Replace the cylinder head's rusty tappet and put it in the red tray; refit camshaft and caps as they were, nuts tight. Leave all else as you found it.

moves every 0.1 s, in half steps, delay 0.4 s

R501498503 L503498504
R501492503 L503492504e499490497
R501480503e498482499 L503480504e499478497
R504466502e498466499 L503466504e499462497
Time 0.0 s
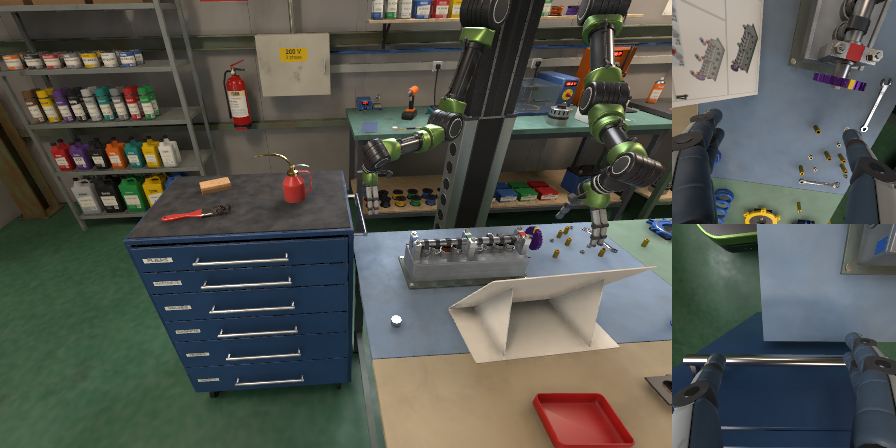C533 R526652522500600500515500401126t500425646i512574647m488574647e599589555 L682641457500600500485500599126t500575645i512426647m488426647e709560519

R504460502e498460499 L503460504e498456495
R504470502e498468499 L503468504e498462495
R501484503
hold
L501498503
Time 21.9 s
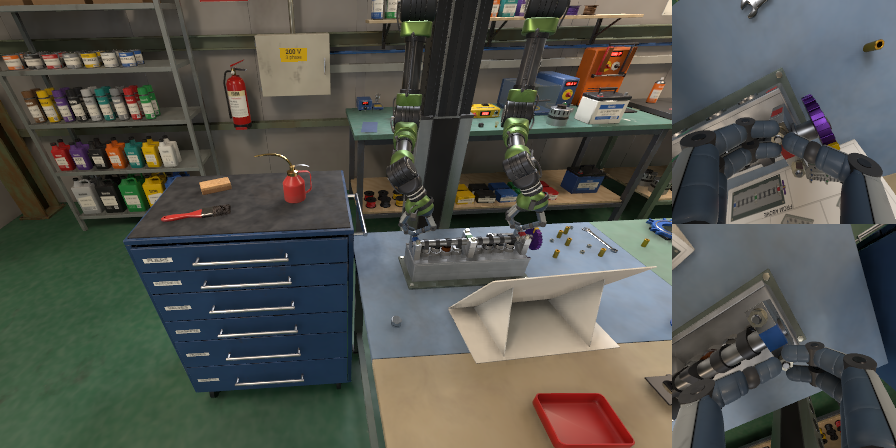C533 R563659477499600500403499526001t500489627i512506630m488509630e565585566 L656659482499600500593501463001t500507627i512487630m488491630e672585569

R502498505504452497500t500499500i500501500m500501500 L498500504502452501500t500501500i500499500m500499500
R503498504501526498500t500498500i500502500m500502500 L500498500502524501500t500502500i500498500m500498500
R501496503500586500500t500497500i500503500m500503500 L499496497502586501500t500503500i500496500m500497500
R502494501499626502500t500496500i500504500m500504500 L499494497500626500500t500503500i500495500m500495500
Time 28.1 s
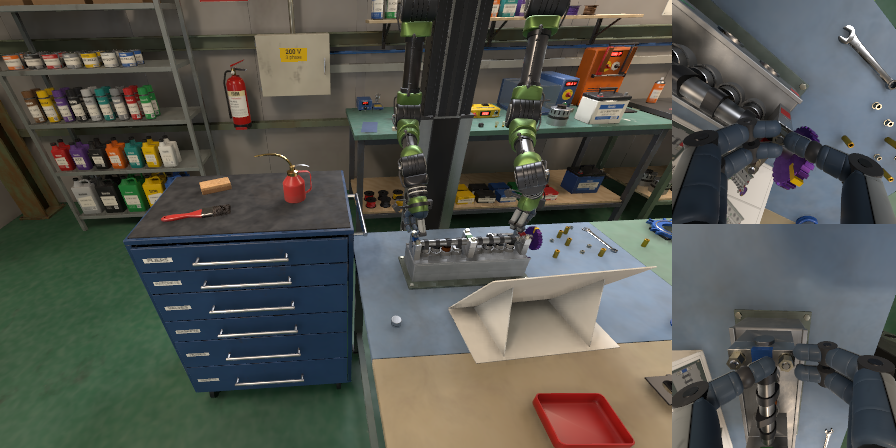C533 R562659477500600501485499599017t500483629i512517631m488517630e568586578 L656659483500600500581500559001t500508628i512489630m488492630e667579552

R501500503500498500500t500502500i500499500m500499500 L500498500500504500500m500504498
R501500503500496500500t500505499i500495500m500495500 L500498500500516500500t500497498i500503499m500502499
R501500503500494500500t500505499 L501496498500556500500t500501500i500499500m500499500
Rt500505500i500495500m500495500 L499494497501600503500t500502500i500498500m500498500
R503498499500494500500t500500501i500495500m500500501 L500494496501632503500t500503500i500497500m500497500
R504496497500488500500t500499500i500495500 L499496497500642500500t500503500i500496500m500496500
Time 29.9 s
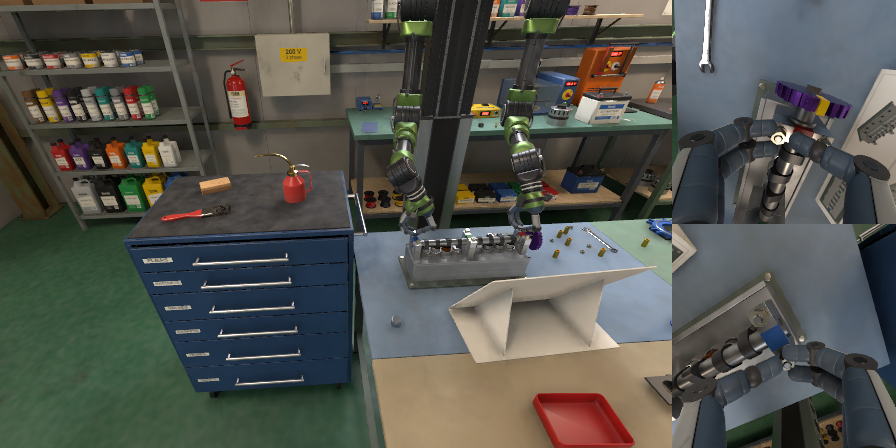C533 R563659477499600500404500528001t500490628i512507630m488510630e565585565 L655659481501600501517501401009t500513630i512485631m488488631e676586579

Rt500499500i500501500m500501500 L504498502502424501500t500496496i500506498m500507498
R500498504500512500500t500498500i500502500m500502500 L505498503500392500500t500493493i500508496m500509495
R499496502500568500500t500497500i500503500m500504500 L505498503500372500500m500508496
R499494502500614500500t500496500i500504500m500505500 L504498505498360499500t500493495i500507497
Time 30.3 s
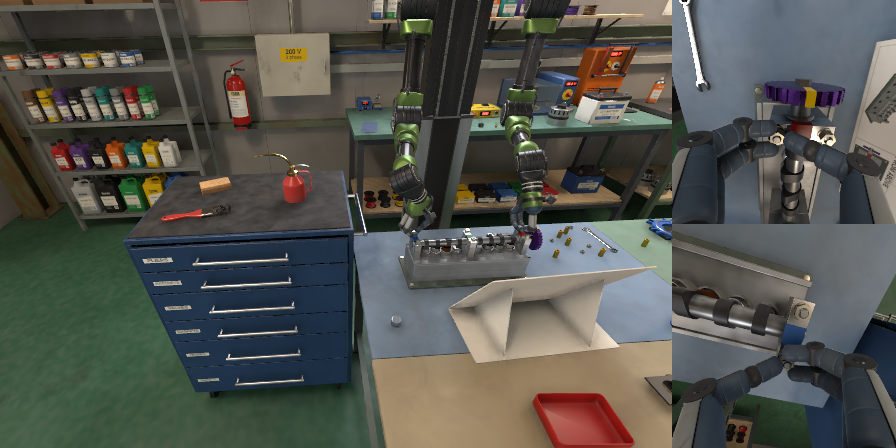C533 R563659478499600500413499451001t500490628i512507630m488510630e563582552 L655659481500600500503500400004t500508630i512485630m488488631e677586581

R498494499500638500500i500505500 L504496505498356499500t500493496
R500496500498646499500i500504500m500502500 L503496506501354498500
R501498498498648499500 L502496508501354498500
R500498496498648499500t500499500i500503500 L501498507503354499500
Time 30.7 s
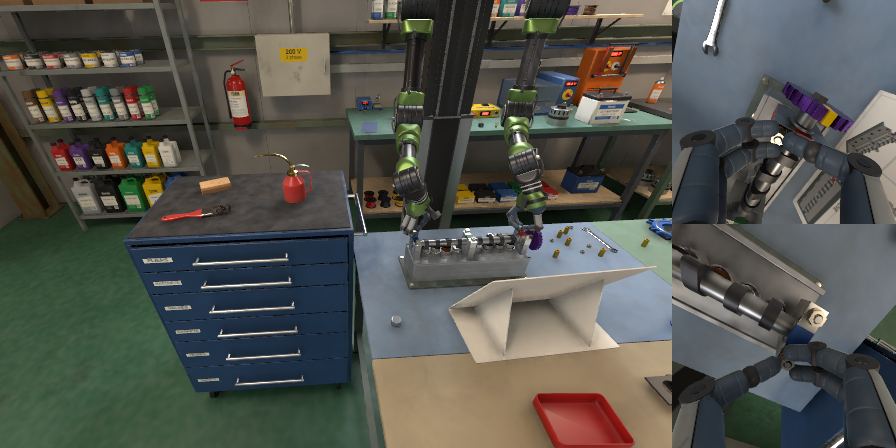C533 R563659478500600500417500444005t500488628i512509630m488512630e563582551 L656659481499600501553501415001t500507628i512487630m488491630e675586576

R500498496497648501500 L499498506503354499500
R500498496496642500500t500504501i500495500m500496500 L497498505503376499500t500496497i500503498m500504498
R502498496496632500500t500504501i500495500 L498498504t500499500i500501500m500501500
R500498496494618499500t500499501m500496500 L499498502501474498500t500501500i500498500m500498500
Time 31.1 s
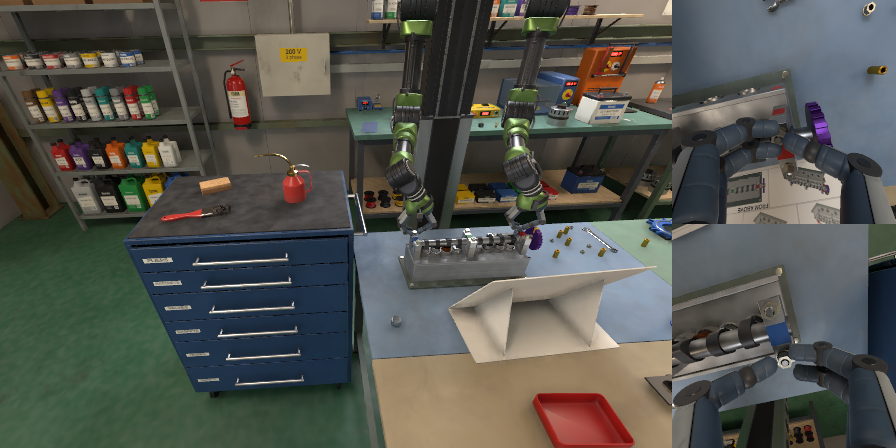C533 R562659478499600501402499522012t500485628i512513630m488516630e564585564 L656659482499600500599501485001t500507628i512487630m488491630e670583564

R501498498494582499500i500495500m500495500 L500496500500534500500t500502500i500497500m500497500
R502500501i500495500m500500501 L499496497500588500500t500504500i500496500m500496500
R502498501497510501500i500495500m500501500 L499496497500626500500t500507499i500495500m500494500
R501498498499494502500t500502499i500500499m500499499 L499496497500642500500t500507499i500497500
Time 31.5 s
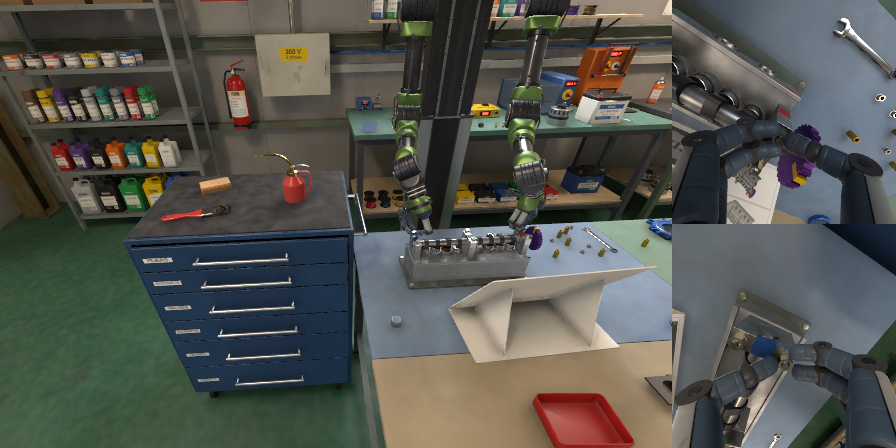C533 R562659477499600503451497587009t500486629i512512631m488513630e567586575 L656659483500600500584500555002t500508628i512488630m488491630e667580553

R504498497499464502500t500506497i500498498m500496498 L499498497500638500500t500505500i500500501
R503498499500428500500t500509495i500496496m500493497 L499498497498628499500t500502501i500502500
R504498500500396500500t500509495i500494496m500492496 L499500497498624499500
R504496500499376497500i500493496m500493497 L498500499497630501500i500501500
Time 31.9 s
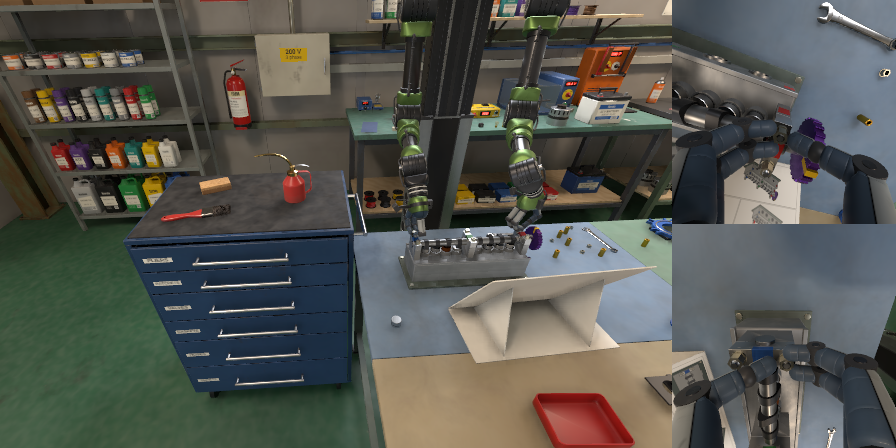C533 R562659477500600501484500599008t500484630i512507631m488512631e568586579 L656659482499600500598501520010t500513629i512484630m488487630e668582558

R505496503499368497500i500494497 L498500499497634501500t500496500i500505500m500504500
R505494503499372497500 L498500499497630501500t500495500
R504494505499380497500 L498502499497620501500i500505500m500504500
R503496506501380498500m500493497 L498502499496586503500t500495500i500500499m500504500
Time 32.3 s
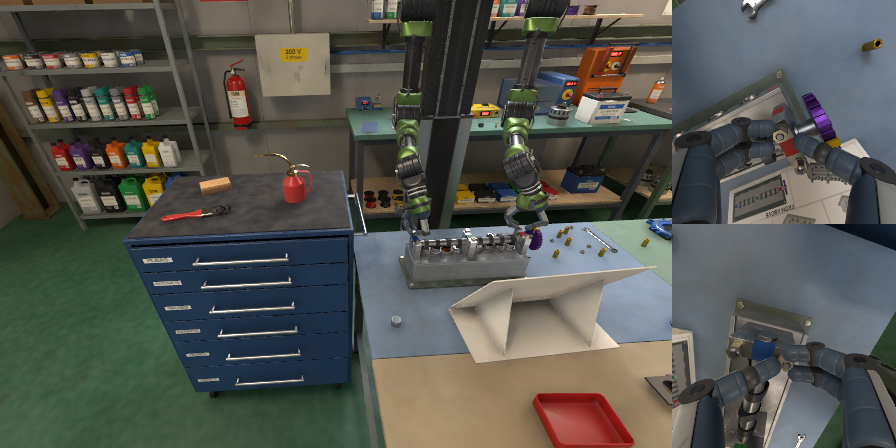C533 R562659477499600501452498588002t500489627i512507629m488510630e567586576 L656658481500600501583501444017t500517629i512484630m488484630e672585570

R502496508501372498500 L499502502496544503500t500495500m500504500
R501498507501364498500 L501502503496510503500t500495500m500499500
R499500506501360498500 L502500501499494502500t500495500m500499500
R499500506501392498500 L504498500500466500500t500500499i500501500m500501500
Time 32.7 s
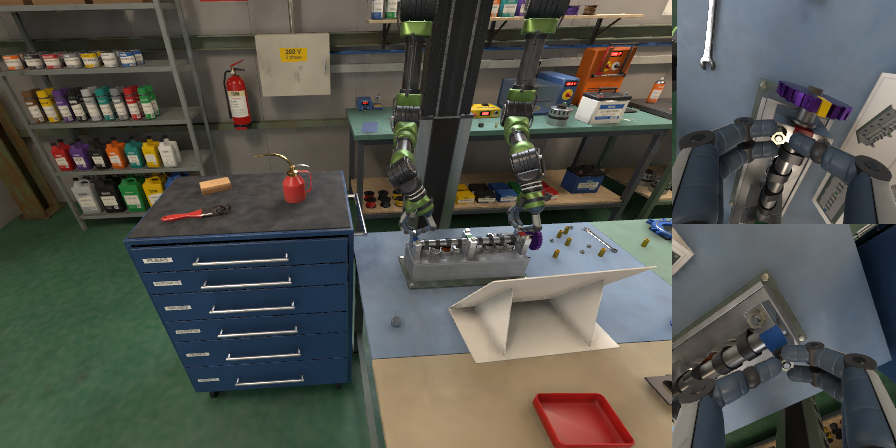C533 R563659477499600500405499531001t500489627i512506630m488510630e565585565 L655659481501600502520501402010t500513629i512486631m488487630e676586579

R499500506503438499500 L504498502502430501500t500497498i500504499m500505499
R500500504 L505498503500398500500t500495495i500507497m500508496
L505498503500376500500t500493495i500507497m500509496
R500500504500500500500 L505496503499364497500t500492495
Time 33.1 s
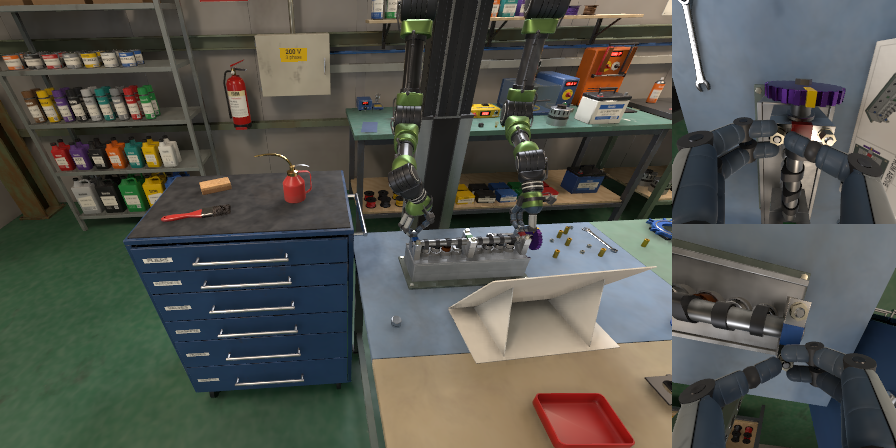C533 R563659478500600500411499455001t500489627i512506629m488509630e563582553 L655659481500600500502500400004t500508629i512485630m488488630e677586581

L504496505499356497500
L503496506499354497500t500493496i500506497
L502496508500354500500
L501498507500354500500
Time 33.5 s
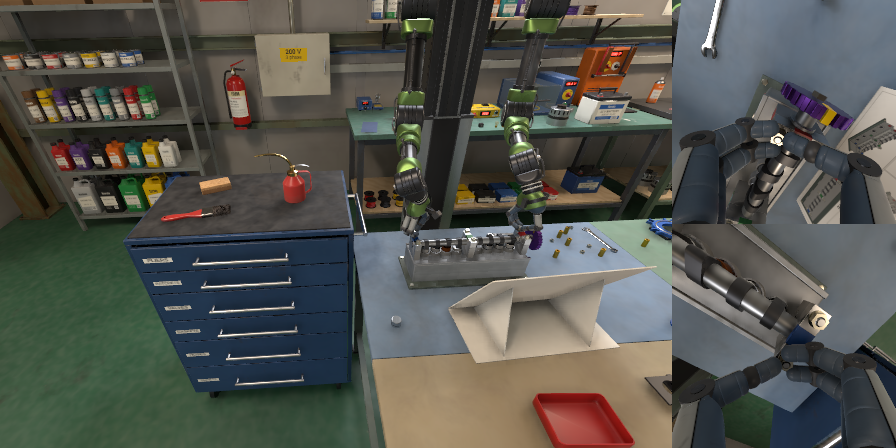C533 R563659478500600501427500432001t500489627i512506630m488509630e563581548 L656659481499600501550501413002t500507628i512487630m488490630e675586577

L497498505503354499500
L495500504503368499500
L496500503503412499500
hold
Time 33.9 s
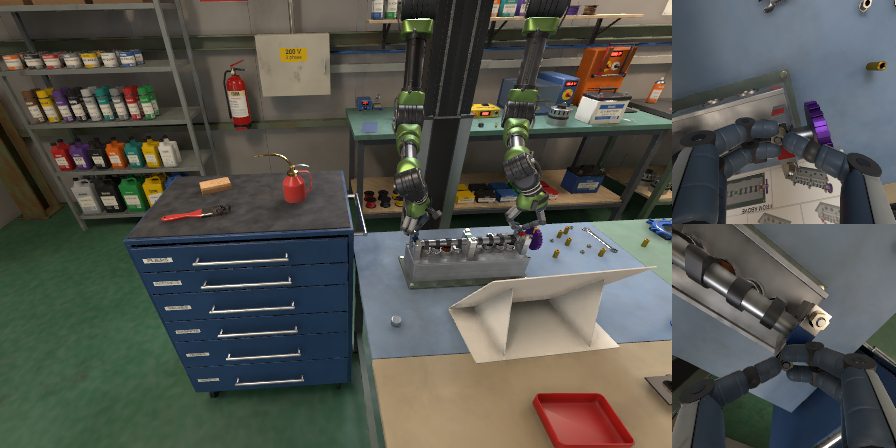C533 R563659478500600501427500432001t500489627i512506630m488509630e563581548 L656659482499600499598501481001t500507628i512487630m488491630e670584565

hold
hold
L501498503500500500500
Rt500506497i500494497m500493495
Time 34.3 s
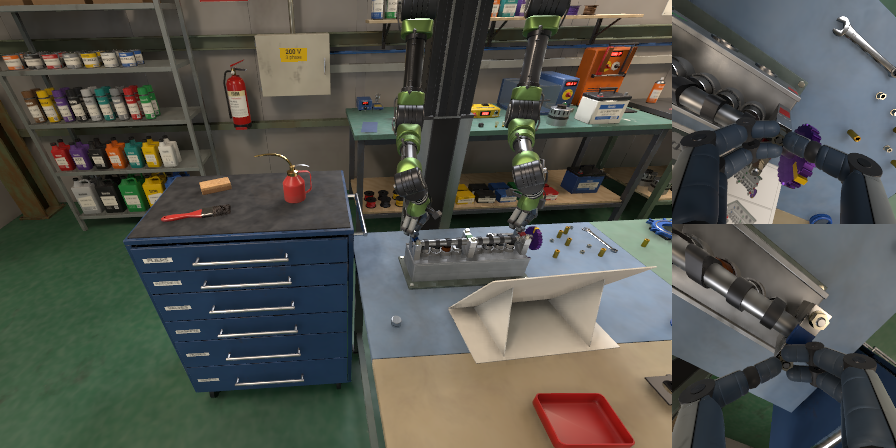C533 R563659478500600501427500432001t500489627i512506630m488509630e563581548 L656659483500600499584500555001t500508628i512488629m488492629e668580553

hold
hold
hold
L501498503
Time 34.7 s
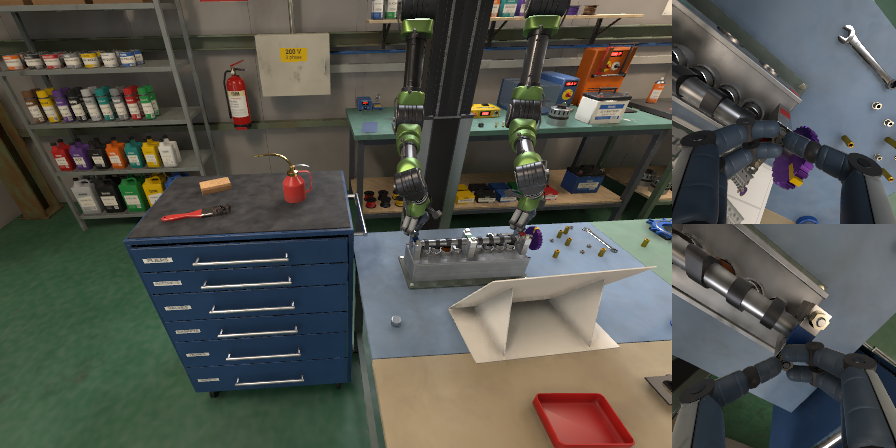C533 R563659478500600501427500432001t500489627i512506630m488509630e563581548 L656659483500600500581500559001t500508628i512487629m488492629e667580552

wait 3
L499500502500504500500t500495497i500504498m500503498
L498500499500506500500t500499500i500501500m500501500
L498498499500506500500t500501500i500499500m500499500
L500498500500510500500t500503500i500497500m500497500
L500496500500550500500t500503499i500495500m500496500
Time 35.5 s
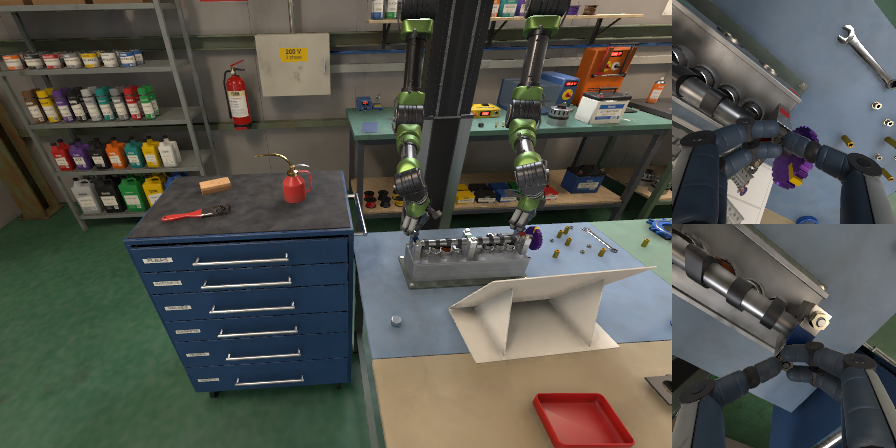C533 R563659478500600501427500432001t500489627i512506629m488509630e563581548 L656659483500600500581500559001t500508628i512487630m488492630e668580553

L501492498500596500500t500508500i500493500m500493500
L501492498500630500500t500510500i500493500m500493500
L500494500500642500500t500509501i500497501m500494501
L500496500498646499500t500504501i500501501
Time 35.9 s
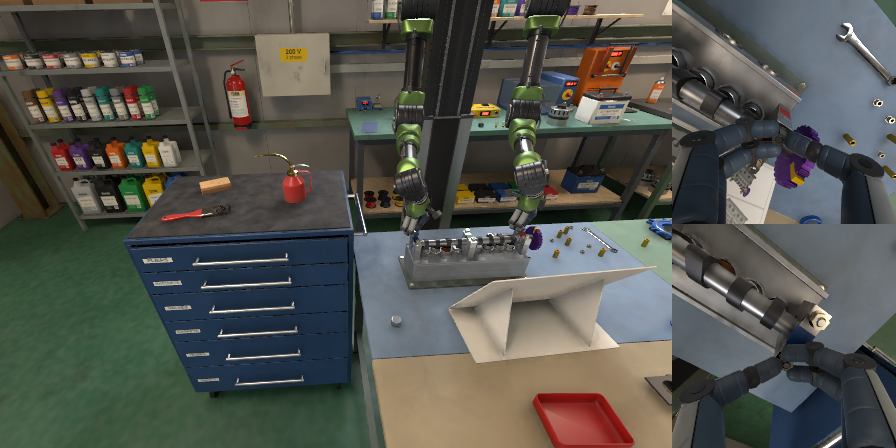C533 R563659478500600501427500432001t500489627i512506630m488509630e563581548 L656659483500600500583500556005t500510629i512486630m488490630e667580553

L499498497498646499500
L497500496497646501500t500499500
L496500498497644501500t500497500i500503500m500502500
L497502501497634501500t500497498i500502499m500502499
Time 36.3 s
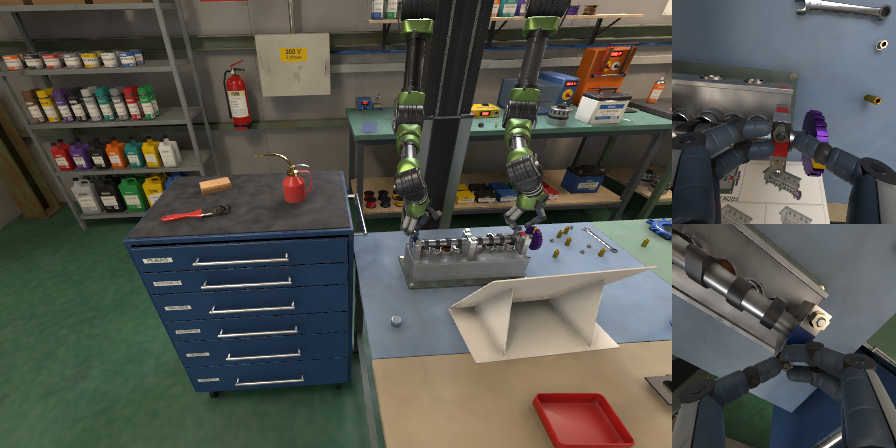C533 R563659478500600501427500432001t500489627i512506630m488509630e563581548 L656658482499600501600501494021t500519629i512479630m488483630e669583562

L498504504495624502500t500498500i500502500m500502500
L498506504495598502500t500497498i500503499m500503499
L499504502495560502500t500499500i500501500m500501500
Lt500495498i500504499m500503499
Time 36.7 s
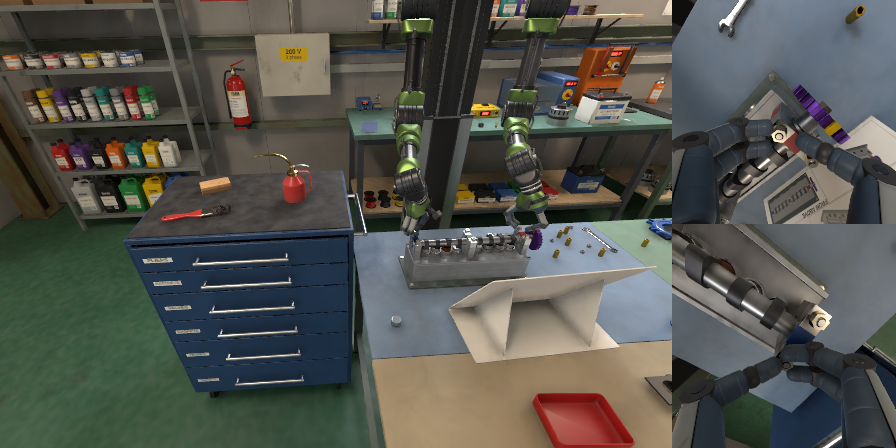C533 R563659478500600501427500432001t500489627i512506630m488509630e563581548 L655658481500600502559502420021t500520630i512482631m488482631e674586574

L499500502499506502500t500501501i500500501m500499500
Lm500499501
Li500499501
L501498503t500501501i500499500
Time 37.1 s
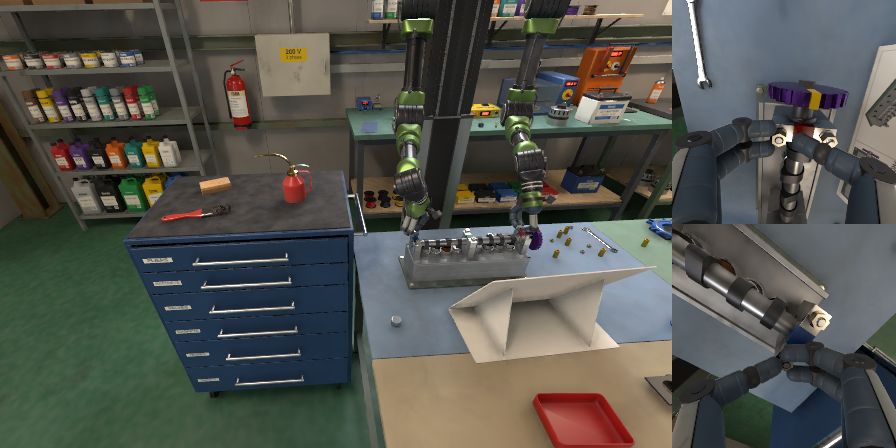C533 R563659478500600501427500432001t500489627i512506630m488509630e563581548 L655659481501600500502500400015t500516628i512484630m488485630e677586581

hold
R500500504498504499500t500503499i500497499m500496497 Lt500496501i500505500m500505500
R502498505498508499500t500501500i500499500m500499500 L500498504500498500500t500495500
R502496505500530500500t500499500i500501500m500501500 L500498504500496500500t500495500i500505500m500505500
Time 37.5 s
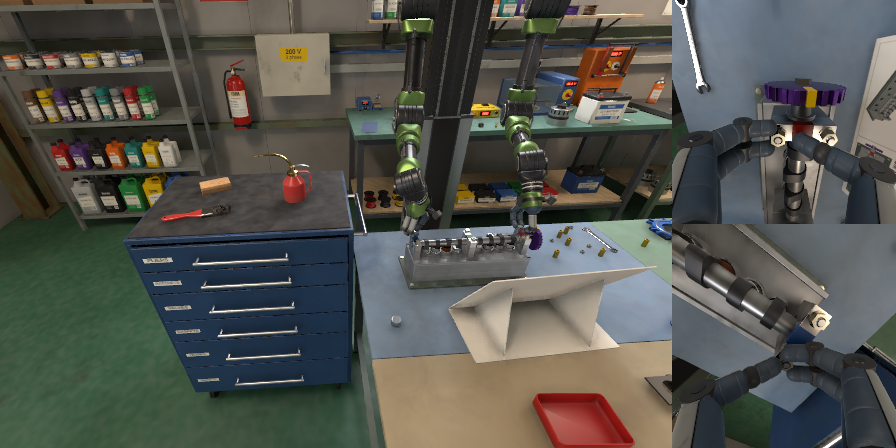C533 R563659478500600501427500432001t500489627i512506630m488509630e563581548 L655659481500600500499500400016t500517629i512484631m488484631e677586581

R503496504499574502500t500497500i500503500m500503500 L499498502500494500500t500495499i500500499m500500499
R501496503499614502500t500496499i500504499m500504499 L500498500500494500500t500495500m500499499
R500496500498638499500t500496500 L500496496500494500500t500495500
R498494499498642499500t500499500i500503500 L501496498500478500500t500501500i500501499m500501499
R501496498498634499500i500502500m500501500 L503496499500444500500t500498498i500505498m500505498
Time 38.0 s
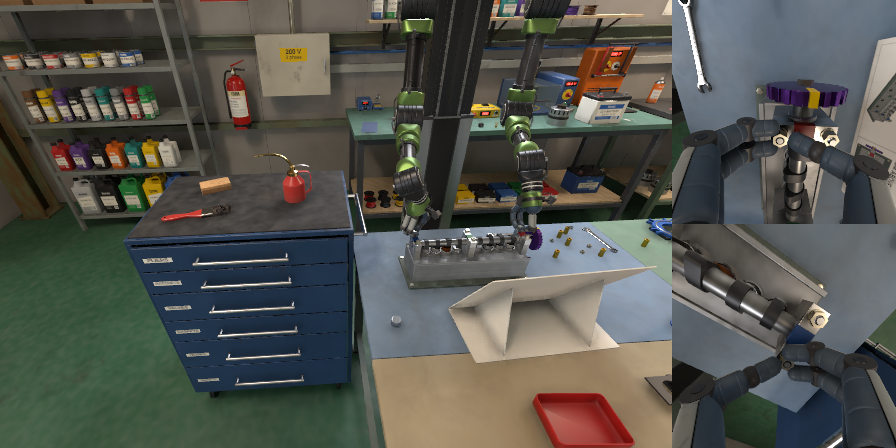C533 R563659478500600501421500438003t500489628i512507630m488511631e563581549 L655659482500600500500500400008t500512630i512488631m488487631e677586581

R501496498498626499500i500502500 L504498502500410500500t500495495i500508496m500508496
R500498496496628498500i500504500m500501500 L504498502500382500500t500492494i500509496m500508496
R498500495496636500500t500501502i500498501m500498501 L506496501500368500500
R498500495496634500500t500502502i500496501m500496501 L505496503499368497500t500492495
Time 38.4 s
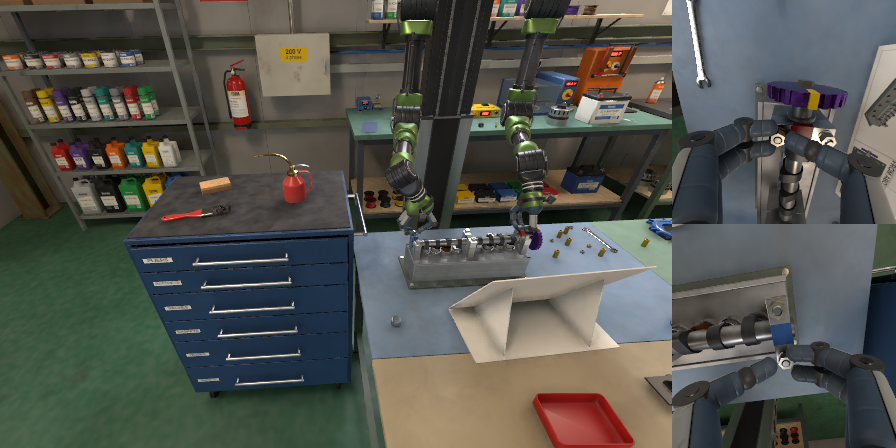C533 R563658478499600501401499510010t500485627i512511630m488514630e564584560 L655659481500600500509500400007t500509630i512485631m488486631e677586581

R500498496496626500500t500500502i500496501 L505496503499376497500
R502498496496602500500t500498501i500495500m500495500 L504496505499378497500
R501498498496562500500i500495500m500500499 L503496506501372498500
R501498498496522500500i500495500m500500499 L502498505501362498500
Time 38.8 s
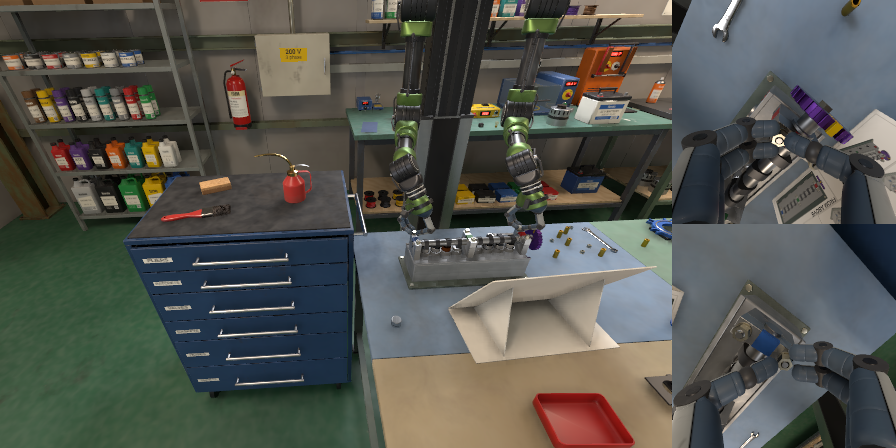C533 R562659477499600502435498576010t500486628i512513630m488514630e566586572 L656659482499600501569501428004t500509628i512487630m488489630e674586575

R501498498497500501500t500504498i500499499m500496498 L499498506503356499500
R504498497498480499500t500508496i500497497m500493497 L499498506503374499500t500496497i500505497m500504498
R505498498500446500500t500511494i500495495m500490495 L500498504503420499500t500499500i500501500m500501500
R505496498500414500500 L501498503503472499500t500501500i500499500m500498500
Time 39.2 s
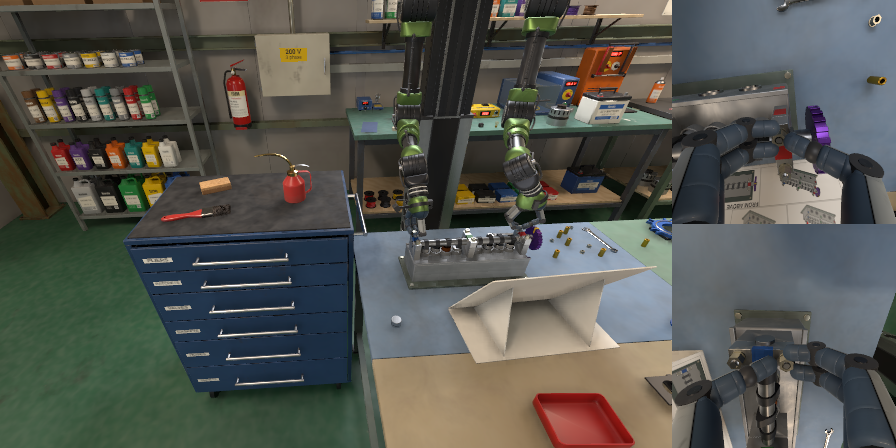C533 R562659477500600501484499599008t500485630i512507631m488513632e568586578 L656659482499600499600501494004t500508628i512487631m488488630e670583564

R506496501500386500500i500494496m500490495 L500498500500534500500t500502500i500497500m500497500
R506496501498370499500i500495497 L501496498500588500500t500504499i500496500m500495500
R507494504499360497500t500506497 L501494498500626500500i500496500
R506494506499356497500 L501494498500642500500i500499500m500499500
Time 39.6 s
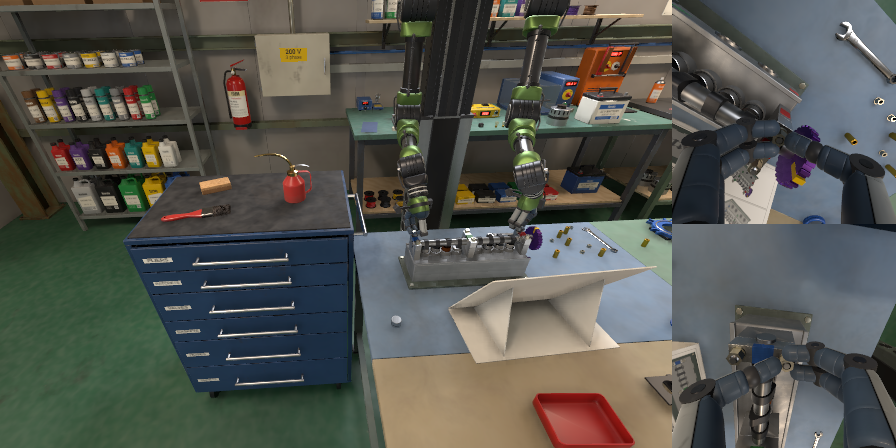C533 R562659477500600501467499594003t500489627i512507630m488513631e568586578 L656659483500600500583500556005t500509629i512487631m488489630e667580553

R507496508500356496500 L501498498498646499500t500501500
R504496509500356496500 L501500498498646499500t500502501
R504496509502356496500 L500500500497646501500t500503501m500500501
R502498510501360498500t500506497i500496498m500491496 L498500499497646501500t500499501i500502500m500502501
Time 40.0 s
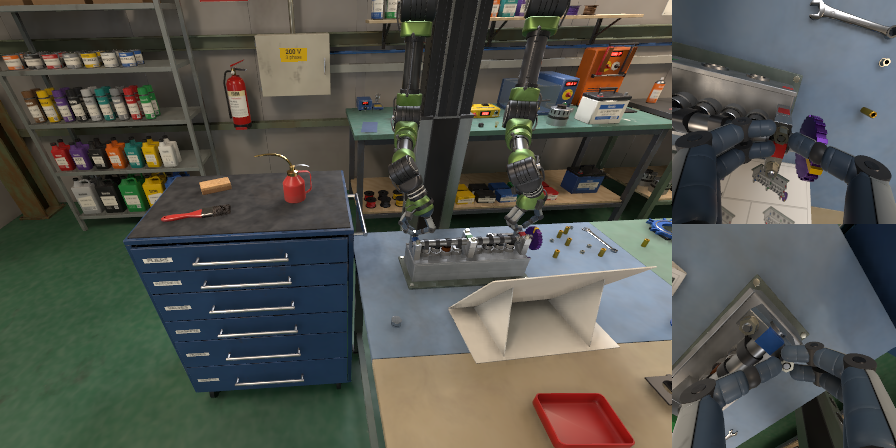C533 R563659477498600501411498546003t500489627i512506629m488512631e566586570 L656658482499600500600501509012t500513628i512483631m488484630e668582558

R502498510503398499500t500502498i500498499m500496498 L498500499497638501500t500496501i500505500m500504501
R501498507501448498500t500499500i500501500m500501500 L498500499495626502500t500496501m500505500
R502498505503502499500t500498500i500502500m500502500 L498500499496604503500t500496501i500501500m500505500
R500496504500558500500t500497500i500502499m500503499 L500502500496564503500t500495500i500500499m500505500
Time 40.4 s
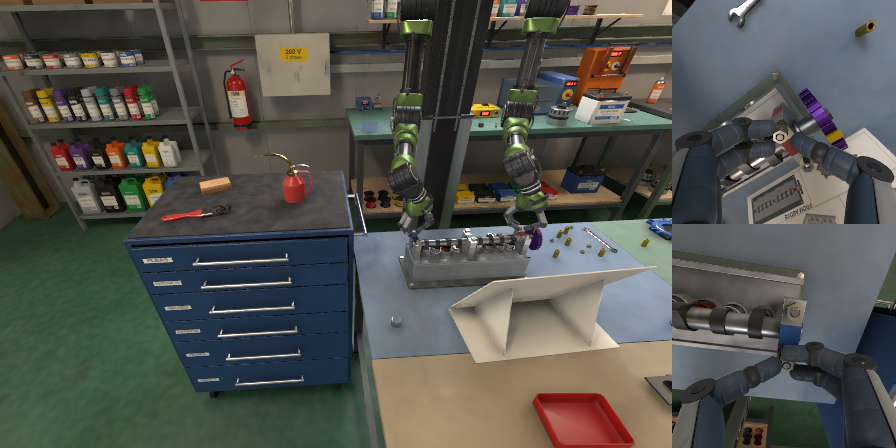C533 R563659478499600500404499472003t500489628i512506629m488512631e563583556 L656658481500600502578501438013t500515629i512484631m488485630e673585571

R499496502499606502500t500496500i500503499m500504500 L502502501497526501500t500495500m500500499
R500496500499636502500t500498500m500503500 L502500501499500502500t500499499i500502499m500501499
R498496499500642500500m500501500 L503500499499482502500t500497497i500505498m500504497
R501496498498636499500 L504500500501448503500t500494495i500508497m500508497
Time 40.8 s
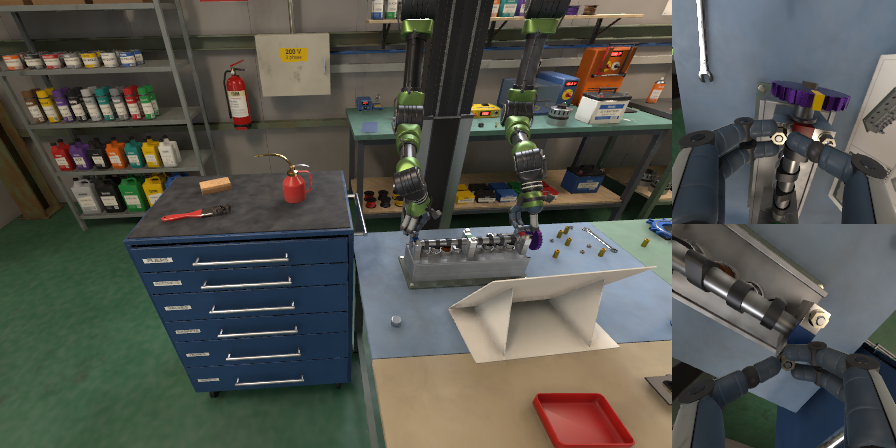C533 R563659478500600500422500437006t500488628i512509631m488514632e563581549 L655659481501600501507501400007t500511630i512485631m488489631e677586580

R501496498496628498500 L504500500499414502500t500493495i500508497m500508496
R500498496496628498500i500503500 L505498503500386500500
R500498496498634499500t500499502i500500501m500498499 L505498503500370500500m500505497
R498500495497634501500t500503502i500496501m500494499 L507498504500366500500t500493495i500507497m500506497
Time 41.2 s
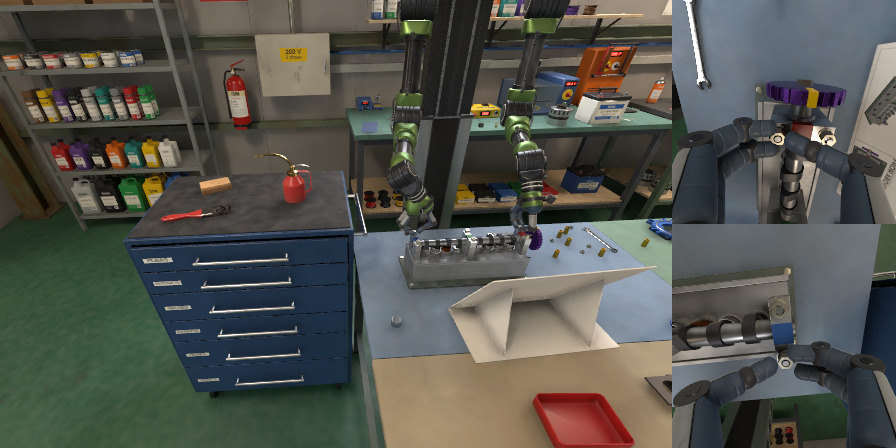C533 R563659478499600501400499506012t500485628i512512630m488517631e564584559 L655659481500600500506500400004t500508629i512485630m488489631e677586581

R499500497496628500500i500496501 L506498506500374500500
R500498496495610502500t500504500i500495500m500495500 L505498507501380498500t500492495
R501498498494570499500t500499500i500495500m500499500 L502498508501374498500
R503498499496530500500t500501500i500498500 L502498508501364498500
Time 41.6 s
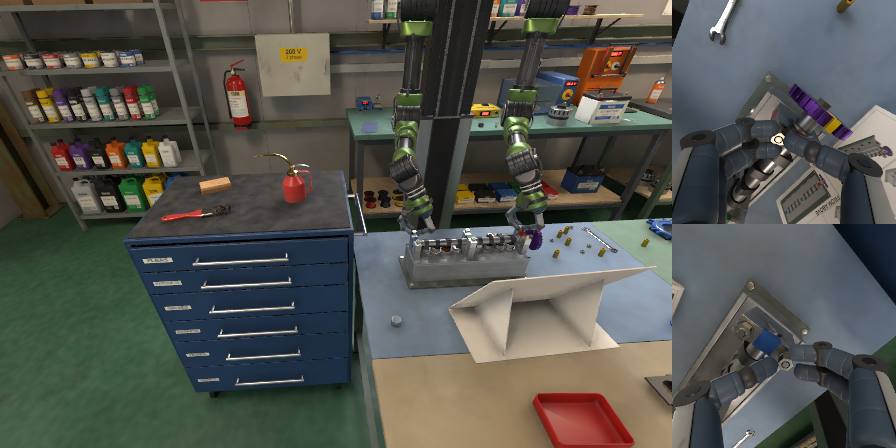C533 R562659477500600502432498574012t500485629i512513630m488516631e566586571 L656659481499600501566501425002t500508628i512487630m488491630e674586575

R503498499497504501500t500504498i500498499m500496498 L498500508502358501500
R504496497499486502500t500508495i500496496m500494496 L494500506503366499500
R504496497500454500500t500510494i500494496m500492496 L495500504503408499500
R504496500500420500500t500508495i500494496 L496500503503454499500
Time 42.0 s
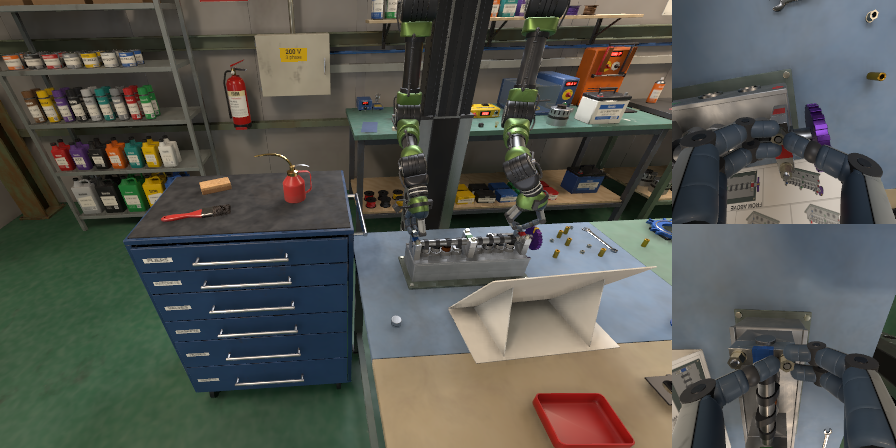C533 R562659477500600501483499599006t500487630i512508631m488513631e568586578 L656659482499600499600501491002t500508628i512487630m488491630e670584564

R504496500499390497500i500494497m500491496
R505496503498372499500t500506497i500495497m500492496
R506496506499362497500t500507496i500494497m500491496
R505496507499358497500m500491495
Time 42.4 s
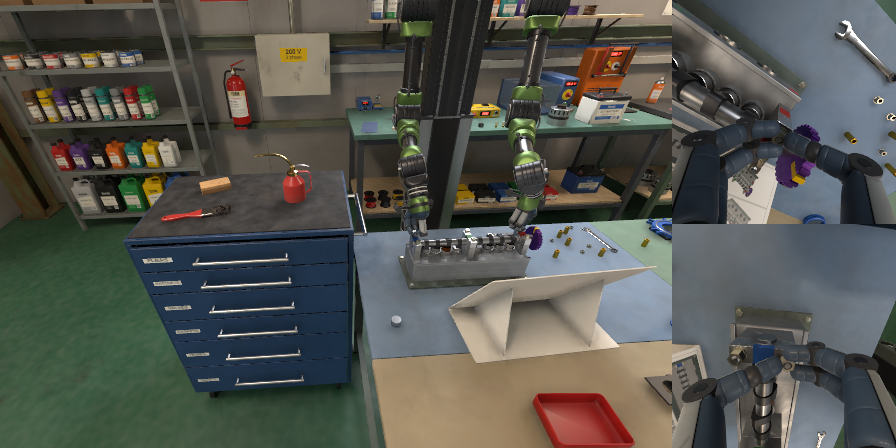C533 R562659477499600501470499595003t500490628i512507630m488513631e568586578 L656659483500600500582500557001t500508628i512487630m488492630e667580553

R505496507499356497500t500508495
R504496509499356497500
R502496510501358498500
R498498508503358499500
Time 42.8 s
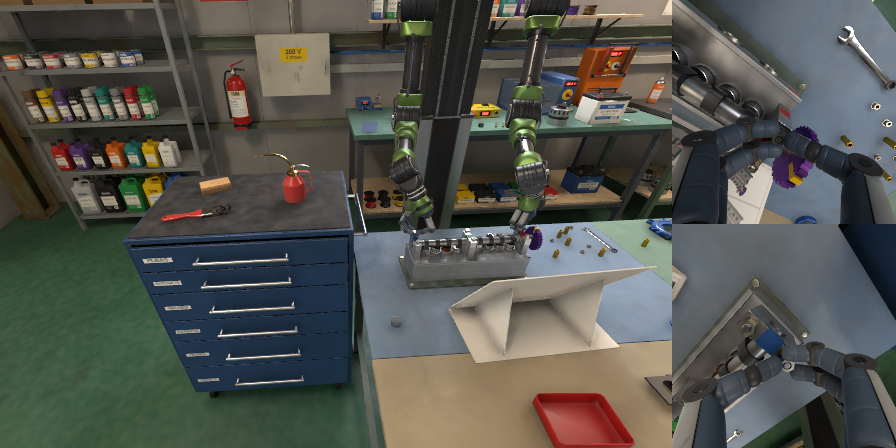C533 R563659477499600501413499549002t500490629i512507630m488513631e566586570 L656659483500600500580500559001t500508628i512487630m488492630e667579552

R498500508503388499500
R499498506503434499500
hold
R500498504500494500500
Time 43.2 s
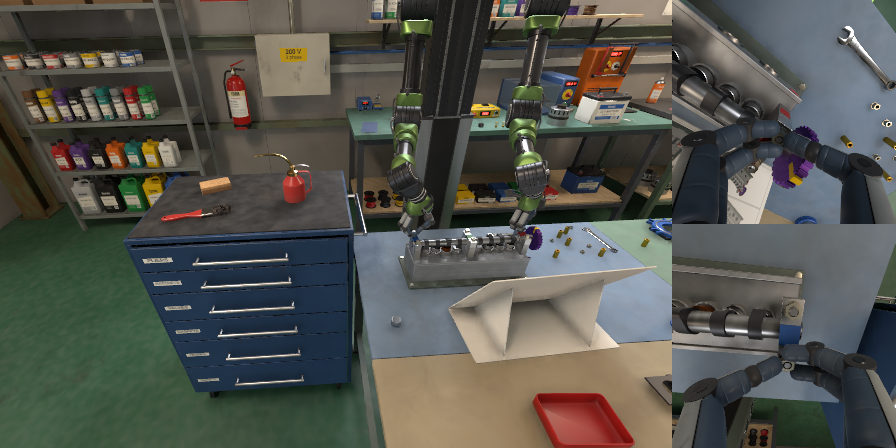C533 R563659478499600499406499466002t500490628i512507630m488513631e563584557 L656659483500600500580500559001t500508628i512487630m488492630e667580552

hold
hold
Rt500507496
R500498504500506500500t500503498i500497499m500495498 L499500502499504502500t500494496i500506498m500504498
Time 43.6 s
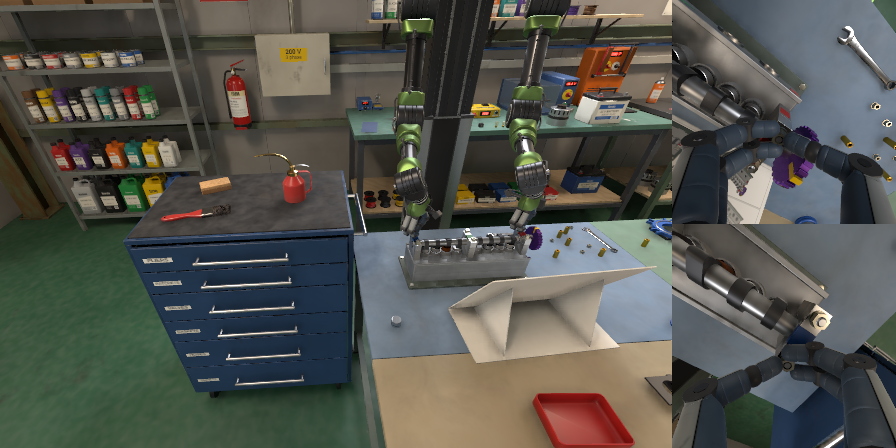C533 R563659478500600500427500432002t500490628i512507630m488513631e563581549 L656659483500600500580500559001t500508628i512487630m488492630e667580552

R499498506500518500500t500499500i500500501m500500501 L499498502499516502500t500500498i500502499m500499499
R500496504498556499500t500498500i500502500m500502500 L500496500499556502500t500507501i500498501m500494501
R501494503498600499500t500497500i500503500m500503500 L500496500500600500500t500508501i500497501m500492501
R499494502500632500500t500496499i500504499m500505499 L501494498500632500500t500508502i500496501m500492501
R499494502500644500500t500496500i500508500 L500496500498644499500t500505501m500496501
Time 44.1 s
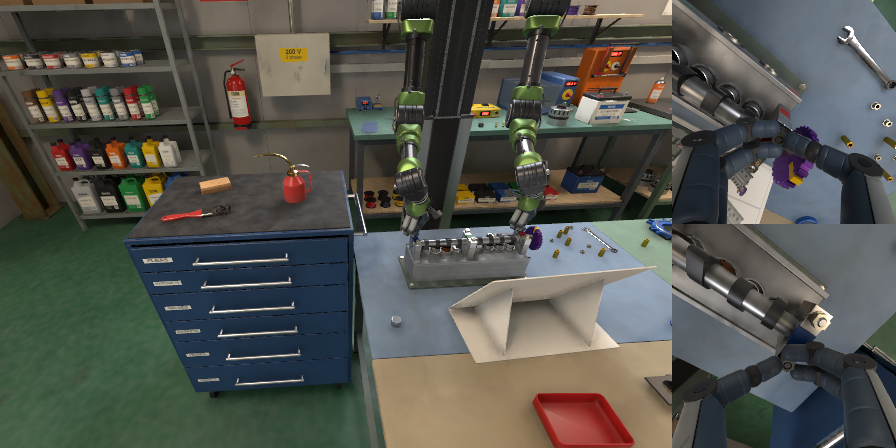C533 R563659478500600501426500432003t500490629i512507630m488513631e563581549 L656659483500600500581500559002t500508628i512487630m488492630e667580552

R500496500498646499500t500496501i500509500m500501500 L500498500498646499500t500502500m500499500
R501498498497648501500i500508500m500499500 L499500497498646499500
R500498496497648501500i500503500 L500500496497646501500t500499500
R501498494496646500500t500504500i500495500m500496499 L498500495497646501500t500496500i500505500m500504500
